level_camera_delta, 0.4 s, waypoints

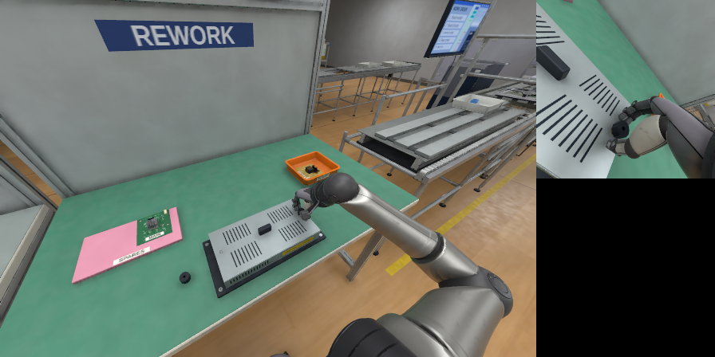R 106 444 373, 0 100 -2, -41 1 91, 34, tips 13 16 105, 20 62 105, 5 62 105, -9 34 55. Base. Camera 1307, 0 63 77, 100 0 0

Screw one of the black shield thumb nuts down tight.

R501500501501384501499t500499500i500500500m500500500r500501499 B500500500
